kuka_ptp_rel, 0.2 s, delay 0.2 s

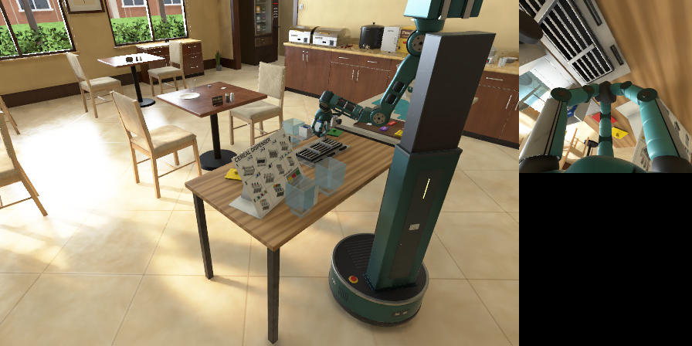R joints -54 11 97 -43 -92 -101, 385 281 932, 14 11 -98, -86 50 -7, 16, tips 0 -17 151, 15 9 152, -13 8 151. Torso joints 798. Base. Camera -1120 879 1613, 85 -14 -51, -18 -98 -2

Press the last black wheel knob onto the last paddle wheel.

PTP_REL {A1 0.36, A2 0.36, A3 -0.54, A4 0.42, A5 0.46, A6 -0.59}
GRIP(1.7)
